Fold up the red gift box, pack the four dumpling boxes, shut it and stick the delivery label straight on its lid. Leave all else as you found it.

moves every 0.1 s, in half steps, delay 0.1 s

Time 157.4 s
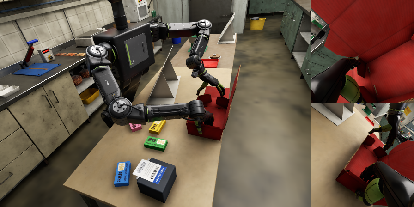C534 R537656413506600497542500591025t515523624i521564625m504564625r487562622l472560609e453598388 L562644468494600502405493529096t515521618i521385619m504385619r488385617l471387596e566568542

L491514504m501500502
L492514506501500502500
L492514506
L492512503501502504500
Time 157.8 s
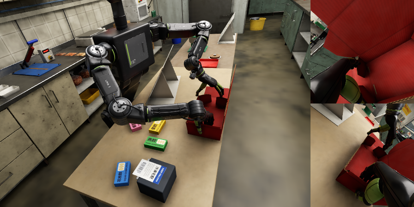C534 R537656413506600497542500591025t515523624i521564625m504564625r487562622l472560609e454598388 L561645469498600501404497529096t515521618i521385619m503385620r488385617l471387596e566570541

L497510502m502499502
hold
hold
L497514502501500502500m503499501e501500494
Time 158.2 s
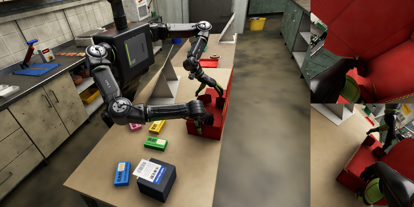C534 R537656413506600497542500591025t515524624i521564625m504564625r487562622l472560609e454598388 L560645469498600501404498529096t515521618i521385619m503385621r488385617l471387596e566570541

L497516502498500497500
L495518504499502496500
L495516504499502496500
L494516502499502496500
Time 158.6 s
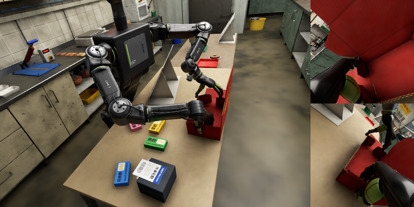C534 R537656413506600497542500591025t515523624i521564625m504564625r487562622l472560609e454598388 L560647469505600499404505529096t515521618i521385619m504383620r488385617l471387596e566571540

L494516502498500494500
L495516504498500494500
L497514502498502497500m501503501
L497512502500502500500m501504501
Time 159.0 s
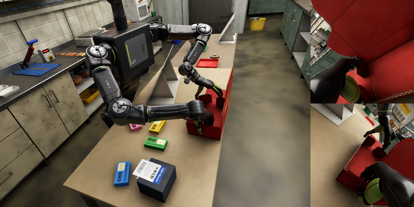C534 R537656413506600497542500591025t515523624i521564625m504564625r487562622l472560609e454598388 L560649469513599496405514528096t515521618i521385619m505382620r488385617l471387596e566574538

Lm501504501
Lm501505502
Lm500506502
Lt500496502i500504502m500509504r500503502l500504503
L498506501t500493503m499505501
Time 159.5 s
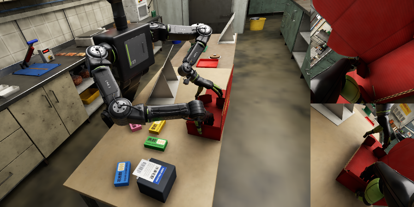C534 R537656413506600497542500591025t515523624i521564625m504564625r487562622l472560609e454598388 L560649469515599496405515529096t515521618i521385619m505382619r488385617l471387596e566575537

L501504502t500481506i500510504m500507502r500503502
L503504500t500476506i500512504m500508502r500504502l500503502
Lt501482504i500508502m500507502
L501502502t501485502i500505501m500508502r500503502l500502502
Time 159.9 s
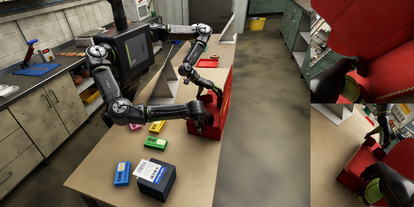C534 R538656413506600497543500591025t515523624i521564625m504563625r487562622l472560609e454598388 L560649469514599496405514529096t514510622i521395623m504384619r488388619l472391599e566575538

Lt501518496i500491498m500499502r500498499l500499499
Lt500524495
Lt500521495m500498501l500497498
L498498501t500506498
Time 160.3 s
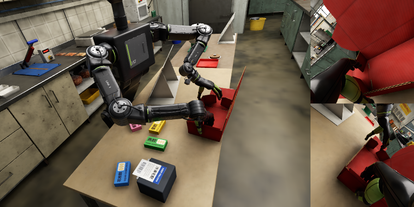C534 R538656413506600497543500590025t516523624i521564625m504563625r487562622l472560609e453598388 L560650469512599497405513529096t515513622i521391622m504389623r488389619l472394601e566575538

L498498501t500498500
L498496501l500499499
L500494500499500498500
L500494500
